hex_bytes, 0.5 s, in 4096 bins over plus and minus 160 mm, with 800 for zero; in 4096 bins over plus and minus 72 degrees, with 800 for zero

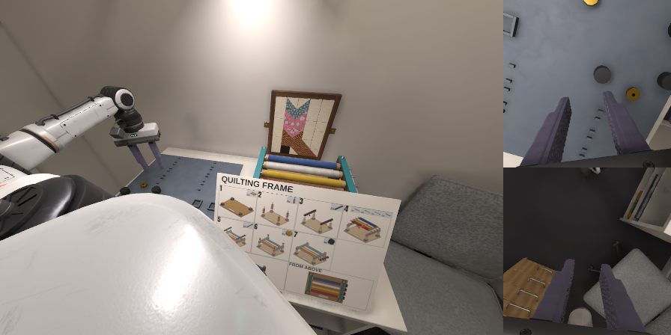R 426 229 -191, 0 100 1, -6 -1 100, 34. L -380 415 501, 0 100 3, -96 1 -29, 44. Base. Head 49 40. Camera 552, 0 64 77, 100 0 0

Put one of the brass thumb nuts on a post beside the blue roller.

800800800800800800BB8633BD4A5E7F382E7A2A88800800800800800
